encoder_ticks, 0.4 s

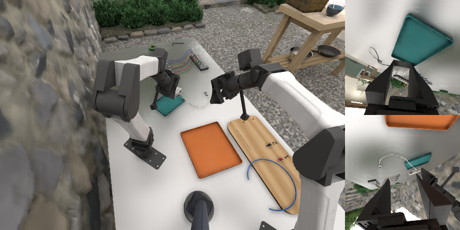R joints 47 39 55 48 67 -16, 392 135 142, 10 68 -73, -95 27 13, 66. L joints -20 -12 129 37 72 -13, 338 355 75, 51 -14 -85, 0 99 -16, 39. Camera -99 42 637, 50 34 -80, 56 -83 0
2580,2488,2678,2596,2807,1862,66,1822,1911,3511,2464,2868,1898,39

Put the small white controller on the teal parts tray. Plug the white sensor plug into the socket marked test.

2508,2482,2684,2659,2837,1888,75,1795,1933,3514,2428,2916,1865,29
